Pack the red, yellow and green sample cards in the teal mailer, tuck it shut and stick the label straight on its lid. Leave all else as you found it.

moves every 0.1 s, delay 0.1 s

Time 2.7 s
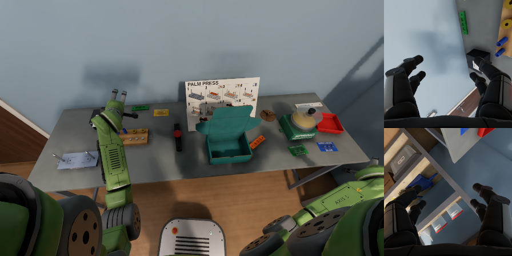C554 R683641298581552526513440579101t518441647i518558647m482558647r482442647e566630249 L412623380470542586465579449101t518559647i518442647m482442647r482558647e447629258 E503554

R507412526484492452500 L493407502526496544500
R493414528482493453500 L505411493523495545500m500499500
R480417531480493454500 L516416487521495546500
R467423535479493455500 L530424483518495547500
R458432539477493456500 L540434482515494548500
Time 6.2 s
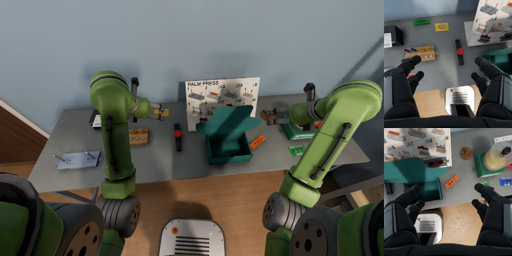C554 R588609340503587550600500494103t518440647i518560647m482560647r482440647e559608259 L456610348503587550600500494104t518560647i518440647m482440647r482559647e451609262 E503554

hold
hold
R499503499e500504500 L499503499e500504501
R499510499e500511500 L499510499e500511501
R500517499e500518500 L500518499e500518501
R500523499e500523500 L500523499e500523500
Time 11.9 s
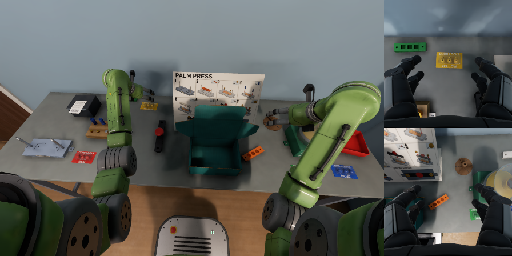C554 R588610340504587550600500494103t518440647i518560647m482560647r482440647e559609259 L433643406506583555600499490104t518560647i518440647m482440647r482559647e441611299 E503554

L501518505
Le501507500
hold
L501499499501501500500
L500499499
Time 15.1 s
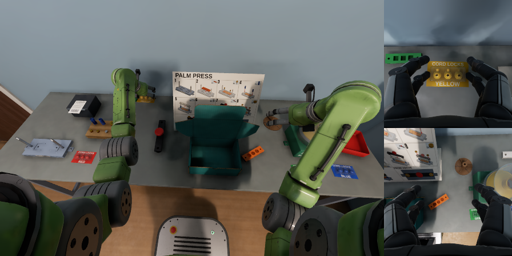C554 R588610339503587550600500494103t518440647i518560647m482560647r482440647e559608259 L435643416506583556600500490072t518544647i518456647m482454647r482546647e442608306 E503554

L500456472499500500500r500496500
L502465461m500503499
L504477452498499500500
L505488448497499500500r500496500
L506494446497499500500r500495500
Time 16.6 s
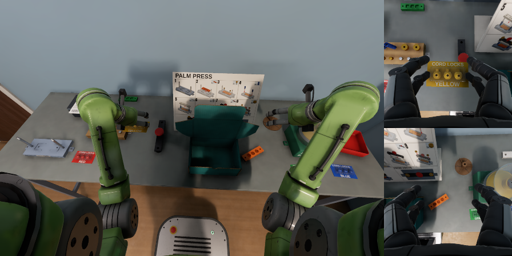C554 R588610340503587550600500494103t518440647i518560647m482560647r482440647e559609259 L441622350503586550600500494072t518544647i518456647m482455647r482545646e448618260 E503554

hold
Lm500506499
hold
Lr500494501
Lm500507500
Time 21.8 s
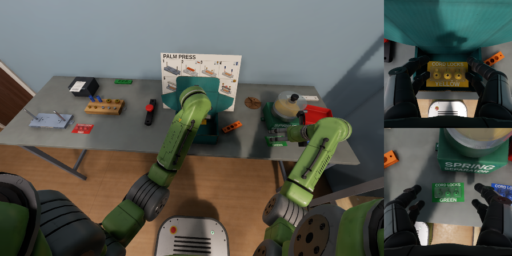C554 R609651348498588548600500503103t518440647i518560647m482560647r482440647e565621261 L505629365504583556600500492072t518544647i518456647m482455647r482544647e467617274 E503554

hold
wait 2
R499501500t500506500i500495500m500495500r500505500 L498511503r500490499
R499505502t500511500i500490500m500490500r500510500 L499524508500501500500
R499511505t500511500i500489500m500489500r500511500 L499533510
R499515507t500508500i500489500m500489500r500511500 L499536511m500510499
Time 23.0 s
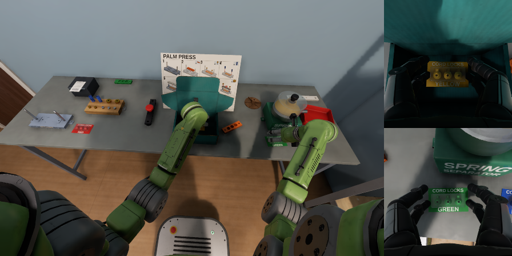C554 R609662354499588548600500503076t518453647i518545647m482546647r482454647e565623263 L505653373505583556600500490072t518544647i518456647m482456646r482544646e465624273 E503554

R499503501t500503500i500499500m500497500r500503500 L500514501
Rt500505500i500495500m500491500r500509500 L500513502
Rt500508500i500487499m500484499r500516499 L499513502500501500500
R499498500r500515499 L499507500r500490500
R499494500t500498500i500508500m500499500r500501500 L499502499
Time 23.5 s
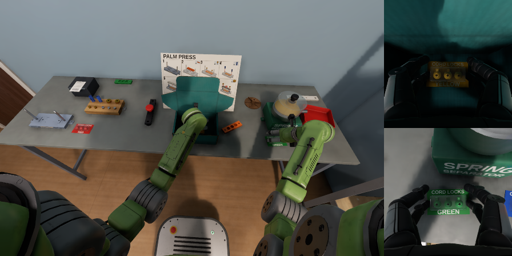C554 R609663355499588548600500503063t518458647i518536646m482545647r482455647e565624263 L505662374506583556599500490072t518544647i518456647m482456646r482544646e465626273 E503554

R499484499 Lm500510500
R499473499
R500463498m500499500
R500457497
R499453495m500498500
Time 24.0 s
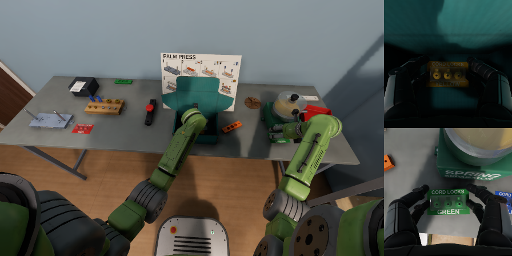C554 R609653354499588548600499503071t518456647i518544647m482546647r482454647e566620264 L505662374506583556599500490072t518544647i518456647m482456646r482544646e465626273 E503554

R496451494r500503500
R487454494499499500500m500497500
R476459494499498501500
R464470494500497501500e489491496
R455481494500496500500m500496500r500504500e484499493
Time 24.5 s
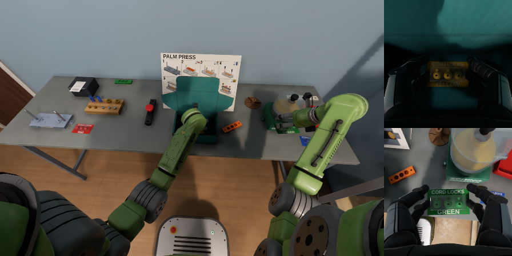C554 R604629352498588548600500504072t518456647i518544646m482546647r482454647e566610266 L505662374506583556599500490072t518544647i518456647m482456646r482544646e465626273 E503554

R450488494500495500500
R449490494500495500500
R450492495499495501500r500504500
R452493495499496501500m500495500
R458494496500496501500m500495499r500505500e490504496 Le500499500
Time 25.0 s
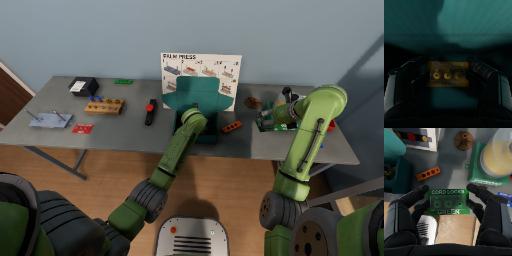C554 R578621349495588548599499512072t518456647i518544646m482546647r482455647e557610261 L505662375506583556599500490072t518544647i518456647m482456646r482545646e465626273 E503554

R468495496e494505499
R483497498500498501500e497502500
R494499499m500495500e499500500
Re500500501
Rr500506500
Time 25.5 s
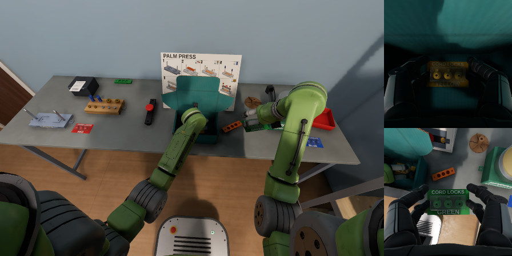C554 R565618348493588548599500516072t518456647i518544646m482545646r482455647e554610259 L505661375506583556599500490072t518544647i518456647m482456646r482545646e465625273 E503554

L499499499
Rm500494500
Lm500510500r500489500
Rr500506500 L500500499
Lt500502500i500498500m500508501r500491501
Rm500494501 Lt500508500i500492500m500502501r500497501
Rr500507500 Lt500513500i500487500m500494502r500505502
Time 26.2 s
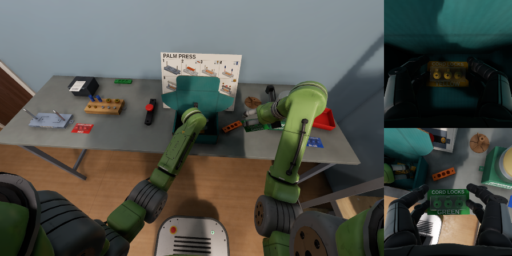C554 R565618348492588547599500516072t518456647i518544646m482545646r482455647e554610259 L505661374506583556599500490073t518544647i518456647m482455647r482544647e465625273 E503554

Lt500514500i500486500m500489501r500511501
Rm500493500 Lm500487500r500513500
Lm500490499r500511499
Lm500494498r500506498
hold
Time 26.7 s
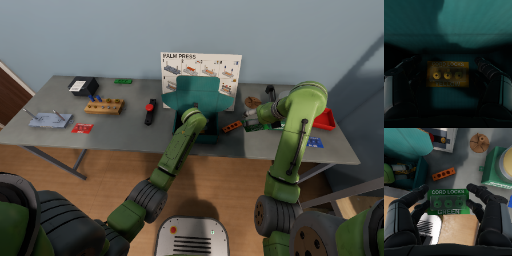C554 R565618348492588547599500516072t518456647i518544646m482545647r482455647e554610259 L505661374506583556599500490103t518560647i518441647m482443648r482557648e465625273 E503554

hold
Rm500492499
Lr500501500
Rr500507499 L499489498
R498499499 L499475496
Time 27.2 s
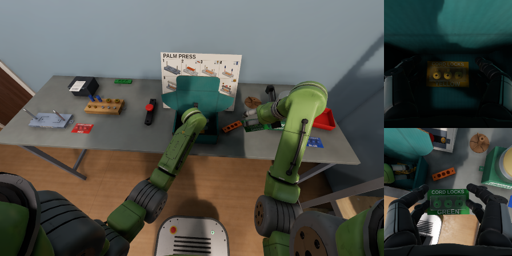C554 R565618348492588547599500516072t518456647i518544646m482544647r482455647e554610259 L505661374506583556599500490104t518560647i518440647m482440647r482560647e465625273 E503554

R488501502500501500500 L499463489500499500500
R475503505500503500500 L498455482
R461505509500505500500r500508500 L496451478
R451507512500506500500 L492451478499499500500
R447508513500506500500 L478461482
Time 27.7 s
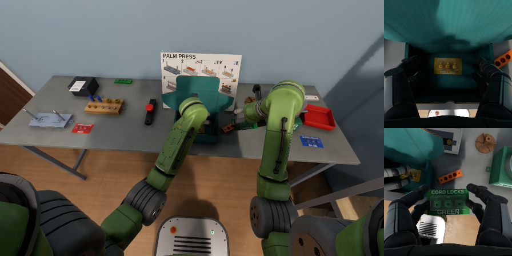C554 R552620351495588547599500511072t518456647i518544646m482544647r482455646e551611260 L504639366505582556600500490104t518560647i518440647m482440647r482560647e465620271 E503554

R446509514500506500500e484503511 L462473488
R446508514501506500500e483502514 L452486493
R446507514501506500500e481499515 L447495497
R447508513500506500500e480497516 L445499499
R448508513500506501500r500509500e478497518 L445501499e491501496
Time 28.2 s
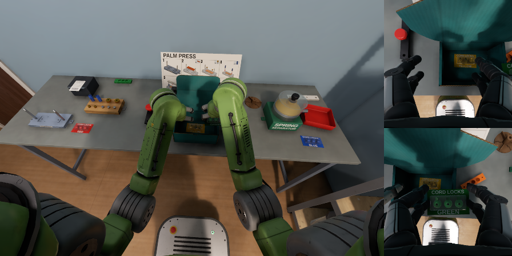C554 R523625360501588547600499499072t518456647i518544646m482544647r482455646e542611266 L481628362505583556600500491104t518560647i518440647m482440647r482560647e458618267 E503554

R454507511501505501500m500492499 L445500499
R464505509501504500500 L446500499
R479502505 L446500499
R493500501m500492500 L446500499
L448500499499499501500
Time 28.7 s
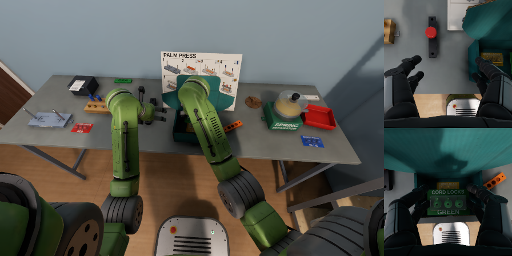C554 R505628365505588547600499491072t518456647i518544646m482545646r482455647e532608274 L452628363506583556600499491104t518560647i518440647m482440647r482560647e451619263 E503554

L448500499
L446500499
Rm500491500 L446500499500500501500
L447500499
L447500499
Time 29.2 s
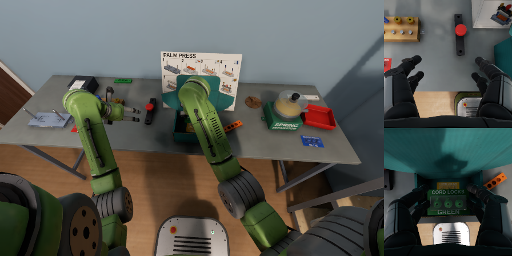C554 R505628365505588548600499491072t518456647i518544646m482545646r482456647e532608274 L422629363505584555600500491104t518560647i518440647m482440647r482560647e443617267 E503554

L447499499
L447499499
Rr500509500 L447500499
L447500499
Rm500491500 L448499499
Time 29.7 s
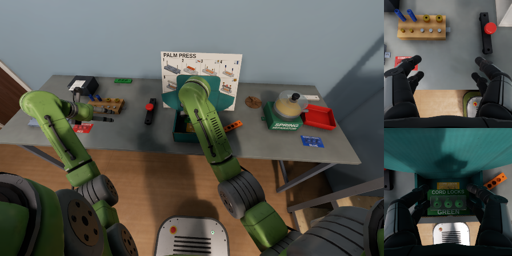C554 R505628365505588548600500491072t518456647i518544646m482545647r482456647e533608274 L392629363505584555600500491104t518560647i518440647m482440647r482560647e431613273 E503554

L448499499
Rm500490500 L447499499
L447500499
L449504500499499501500
L453510502
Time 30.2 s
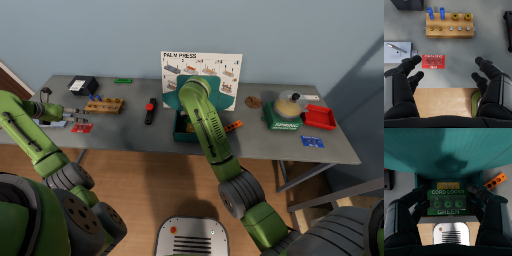C554 R505628365505588548600500491072t518456647i518544646m482544647r482455647e533608273 L362630363505584555600500491104t518560647i518440647m482440647r482560647e415605280 E503554

L467523505
L483537508
L495540509
L501534509
L503521505501500501500
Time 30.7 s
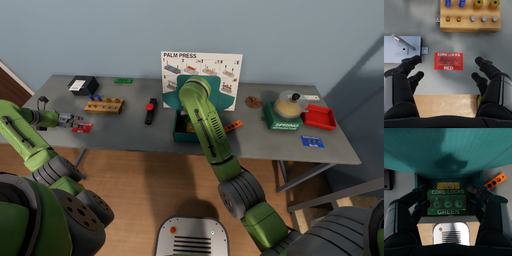C554 R505628365505588548600499491072t518456647i518544646m482544647r482455647e533608273 L349646367505584554600500491104t518560647i518440647m482440647r482560647e405604284 E503554

Rm500490499r500510499
hold
L502498500
hold
hold
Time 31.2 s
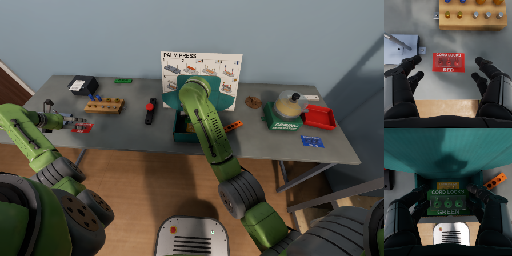C554 R505628365505588548600499491072t518456647i518544646m482544647r482456647e533608273 L350650368505584554600500491104t518560647i518440647m482440647r482560647e406606284 E503554

hold
R502500499 L503498500
hold
R502499499
hold
hold
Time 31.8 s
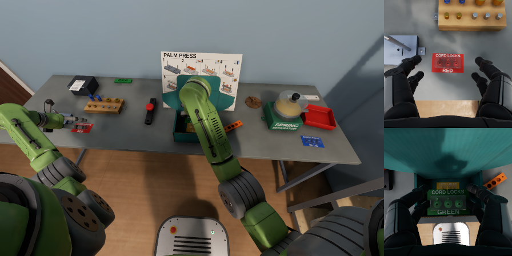C554 R505628365505588548600499491072t518456647i518544646m482544647r482456647e533608273 L350650368504584554600500491104t518560647i518440647m482440647r482560647e406606284 E503554

R502512504500499501500 L501502501t500497500i500502500m500503500r500497500
R503526510 L501506504t500491500i500508500m500508500r500492500
R503535513500498500500 L501511509t500488500i500511500m500512500r500488500
R503537513 L501516512i500511500m500512500r500488500
R503534511501498501500 L501518512t500494500i500505500m500505500r500495500
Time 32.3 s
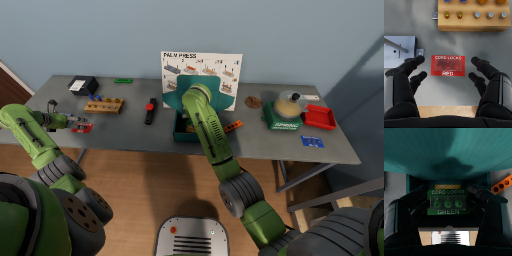C554 R506640370503588547600500493072t518456647i518544646m482544647r482456647e534611274 L350654371505584554600500491086t518551647i518448647m482449647r482551647e405606286 E503554

R502528508m500491499 L501517511500500500500t500496500i500505500m500505500r500495500
R501522504 L502512508t500499500i500501500m500501500r500499500
R501517501 L502508505t500503500i500507500m500508500r500492500
R501515501r500510499 L502505503t500498500i500513499m500514499r500486499
R501514501 L501502501t500494499i500518498m500519498r500481498
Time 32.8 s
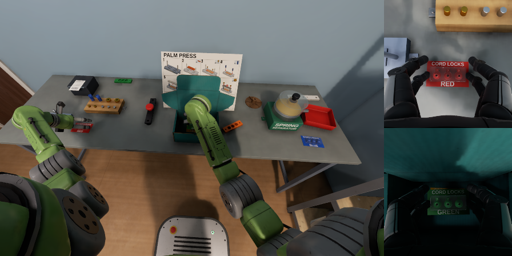C554 R507653373502588548600501495072t518456647i518544646m482545646r482456647e535616274 L351661377505584554600500491076t518548647i518456647m482455646r482546647e404605289 E503554

R501508500 L501501500t500493500
Lt500499500i500492501m500500501r500500501
L501499500
L501495499
Rm500490500 L501485499m500501500
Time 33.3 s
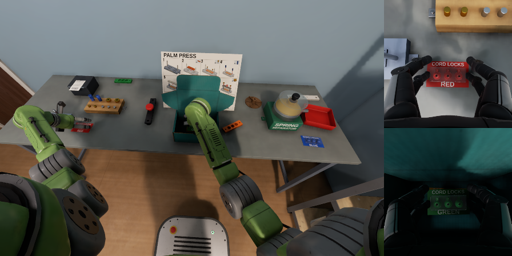C554 R507656374502588548600501495072t518456647i518544646m482545646r482456646e535617274 L351661377505584554600500491068t518543647i518459647m482454647r482546647e404605290 E503554

L501472498r500498500
Rm500489500 L501460496r500497500
L501454494m500502500
L501450491m500503500
Rr500509500 L504450489r500497499
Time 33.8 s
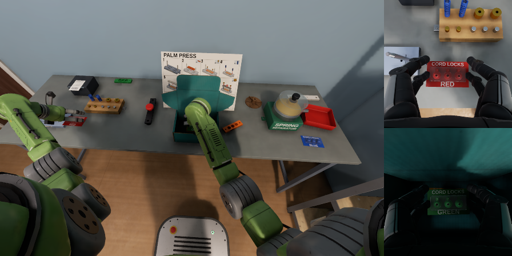C554 R507656374502588548600501495072t518456647i518544646m482545647r482456646e535617274 L351643375504584554600500491071t518544647i518456647m482454647r482546647e404601289 E503554

L516454488500502500500r500496499
L530462488500503499500
L542475489500503499500m500504500
L549487490500504500500
L552493490499504500500m500505499r500496500
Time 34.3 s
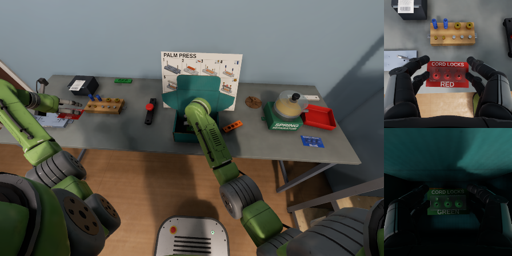C554 R507656374502588548600501495072t518456647i518544646m482544647r482455647e535617274 L365624369506583555599501488072t518544647i518456647m482454647r482545646e411598285 E503554

Rr500510500 L553495491499504499500
L553496492500504499500
L553496492500504499500
L553495491499504499500m500505500
Rr500511499 L553495491499505499500r500495500
